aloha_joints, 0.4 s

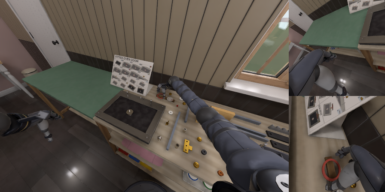R joints 58 24 -40 46 48 -56 -5, 745 -277 35, -1 0 -100, 98 22 -1, 83, tips 15 -2 124, 23 95 126, 6 96 125, -10 40 66, -21 39 59. L joints 46 89 -47 132 59 -68 58, 440 361 185, 0 0 -100, -99 -15 0, 96, tips 15 12 123, 21 -106 124, 4 -106 125, -13 -107 122, -28 -104 102. Torso joints 661. Base. Head -10 42. Camera 133 -14 600, 73 -13 -67, -18 -98 0
[0.810, 1.559, -0.814, 2.309, 1.024, -1.190, 1.006, 1.00, 0.015, 0.012, 0.123, 0.021, -0.106, 0.124, 0.004, -0.106, 0.125, -0.013, -0.107, 0.122, -0.028, -0.104, 0.102, 1.015, 0.413, -0.691, 0.808, 0.840, -0.978, -0.094, 0.87, 0.015, -0.002, 0.124, 0.023, 0.095, 0.126, 0.006, 0.096, 0.125, -0.010, 0.040, 0.066, -0.021, 0.039, 0.059, 0.661, 0.000, 0.000, 0.000, -0.178, 0.735]

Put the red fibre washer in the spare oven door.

[0.810, 1.559, -0.814, 2.310, 1.024, -1.190, 1.006, 1.00, 0.015, 0.012, 0.123, 0.021, -0.106, 0.124, 0.004, -0.106, 0.125, -0.013, -0.107, 0.122, -0.028, -0.104, 0.102, 1.009, 0.403, -0.690, 0.782, 0.841, -0.955, -0.109, 0.87, 0.015, -0.003, 0.124, 0.023, 0.095, 0.126, 0.006, 0.096, 0.125, -0.010, 0.041, 0.066, -0.021, 0.039, 0.059, 0.661, 0.000, 0.000, 0.000, -0.178, 0.735]
